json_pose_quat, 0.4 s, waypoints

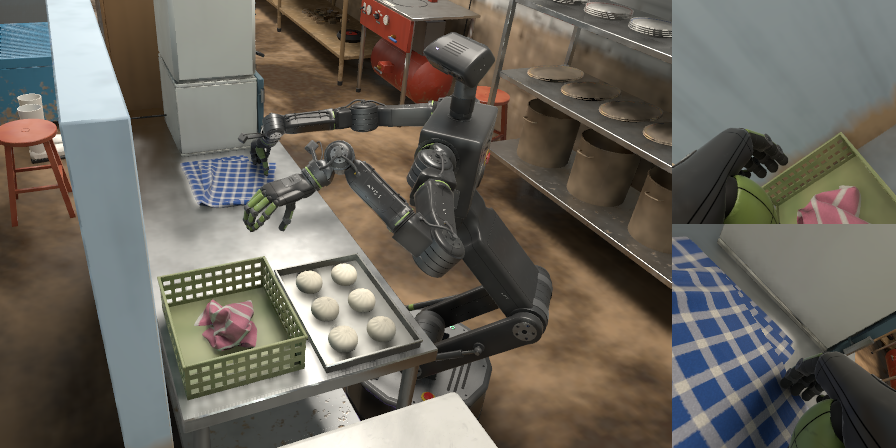R 673 -53 815, -5 -5 -100, 77 -63 0, 71, tips 15 4 124, 21 90 125, 4 90 125, -13 90 122, -27 89 109. L 320 591 1062, 24 23 -94, -66 -67 -33, 68, tips 15 -5 124, 21 -88 125, 4 -88 125, -12 -88 121, -28 -90 109. Camera -194 1588 1804, 28 -79 -55, -93 -37 7
{"right": {"position": [0.673, -0.053, 0.815], "rotation": [0.014, 0.903, 0.427, -0.032], "gripper": 0.071, "thumb": [0.015, 0.004, 0.124], "index": [0.021, 0.090, 0.125], "middle": [0.004, 0.090, 0.125], "ring": [-0.013, 0.090, 0.122], "little": [-0.027, 0.089, 0.109]}, "left": {"position": [0.320, 0.591, 1.062], "rotation": [0.155, -0.911, 0.376, -0.066], "gripper": 0.068, "thumb": [0.015, -0.005, 0.124], "index": [0.021, -0.088, 0.125], "middle": [0.004, -0.088, 0.125], "ring": [-0.012, -0.088, 0.121], "little": [-0.028, -0.090, 0.109]}}

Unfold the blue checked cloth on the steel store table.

{"right": {"position": [0.672, -0.053, 0.811], "rotation": [0.011, 0.903, 0.428, -0.032], "gripper": 0.068, "thumb": [0.015, 0.007, 0.125], "index": [0.021, 0.088, 0.126], "middle": [0.004, 0.089, 0.125], "ring": [-0.013, 0.085, 0.122], "little": [-0.027, 0.087, 0.109]}, "left": {"ring": [-0.012, -0.089, 0.121]}}
